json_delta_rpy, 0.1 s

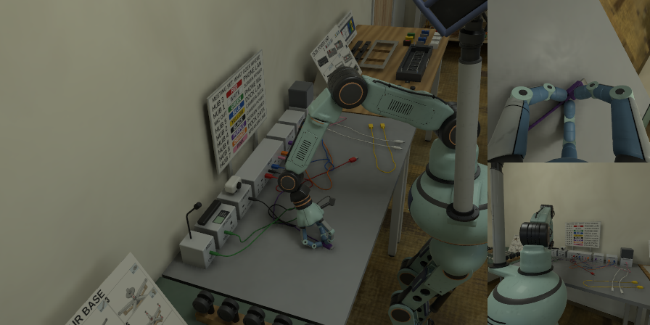R 313 289 805, -49 15 -86, -16 95 25, 13, tips 0 -12 132, 15 9 132, -11 8 132. Base. Camera -65 1486 1977, 40 -73 -55, -90 -42 -9

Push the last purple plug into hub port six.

{"arm": {"position": {"x": 0.2, "y": -0.1, "z": 0.5}, "grip": 0.03, "index": {"index_x": -2.1, "index_y": -1.6, "index_z": -1.6}, "middle": {"middle_x": 2.7, "middle_y": -1.8, "middle_z": -1.6}}}
